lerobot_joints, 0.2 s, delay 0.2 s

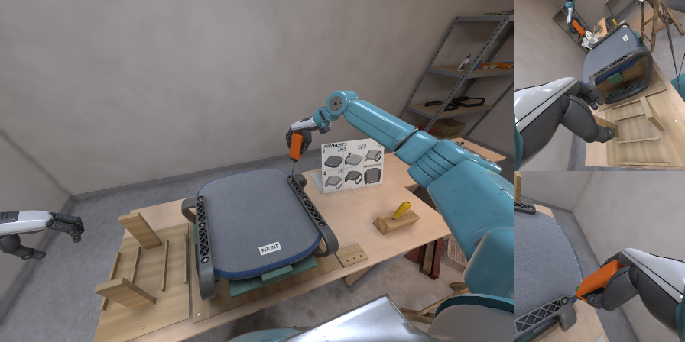R joints 73 51 -60 72 83 -63 -16, 591 -341 416, 2 0 -100, 86 51 2, 36, tips 12 22 124, 21 73 125, 4 74 125. L joints 70 76 -72 94 116 -65 -58, 425 372 385, 0 0 -100, -39 92 0, 50, tips 15 -14 124, 21 -79 125, 4 -79 125. Torso joints 495. Base. Head -17 41. Camera 103 -25 788, 72 -22 -66, -30 -95 0
{"right_j1.pos": 72.5, "right_j2.pos": 50.7, "right_j3.pos": -60.2, "right_j4.pos": 71.5, "right_j5.pos": 83.2, "right_j6.pos": -63.3, "right_j7.pos": -15.9, "right_grip.pos": 38, "right_thumb_x.pos": 12.0, "right_thumb_y.pos": 22.4, "right_thumb_z.pos": 124.1, "right_index_x.pos": 20.9, "right_index_y.pos": 72.7, "right_index_z.pos": 125.4, "right_middle_x.pos": 4.4, "right_middle_y.pos": 74.4, "right_middle_z.pos": 125.4, "left_j1.pos": 70.2, "left_j2.pos": 76.5, "left_j3.pos": -72.4, "left_j4.pos": 94.1, "left_j5.pos": 115.5, "left_j6.pos": -64.7, "left_j7.pos": -57.6, "left_grip.pos": 52, "left_thumb_x.pos": 15.0, "left_thumb_y.pos": -14.4, "left_thumb_z.pos": 123.9, "left_index_x.pos": 20.8, "left_index_y.pos": -79.0, "left_index_z.pos": 125.1, "left_middle_x.pos": 3.8, "left_middle_y.pos": -79.4, "left_middle_z.pos": 125.1, "t1.pos": 495.0, "forward.pos": 0.0, "left.pos": 0.0, "turn_left.pos": 0.0, "pan.pos": -17.3, "tilt.pos": 41.3}

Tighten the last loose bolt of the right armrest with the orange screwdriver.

{"right_j1.pos": 72.2, "right_j2.pos": 50.8, "right_j3.pos": -60.2, "right_j4.pos": 71.9, "right_j5.pos": 82.8, "right_j6.pos": -62.8, "right_j7.pos": -15.4, "right_grip.pos": 22, "right_thumb_x.pos": 16.0, "right_thumb_y.pos": 50.4, "right_thumb_z.pos": 115.1, "right_index_x.pos": 20.3, "right_index_y.pos": 53.6, "right_index_z.pos": 120.3, "right_middle_x.pos": 4.9, "right_middle_y.pos": 63.5, "right_middle_z.pos": 122.2, "left_j1.pos": 70.2, "left_j2.pos": 76.6, "left_j3.pos": -72.4, "left_j4.pos": 94.1, "left_j5.pos": 115.6, "left_j6.pos": -64.7, "left_j7.pos": -57.7, "left_grip.pos": 52, "left_thumb_x.pos": 14.8, "left_thumb_y.pos": -14.5, "left_thumb_z.pos": 123.9, "left_index_x.pos": 20.8, "left_index_y.pos": -78.9, "left_index_z.pos": 125.1, "left_middle_x.pos": 3.9, "left_middle_y.pos": -79.2, "left_middle_z.pos": 125.1, "t1.pos": 495.1, "forward.pos": 0.0, "left.pos": -0.2, "turn_left.pos": 0.0, "pan.pos": -17.4, "tilt.pos": 41.3}
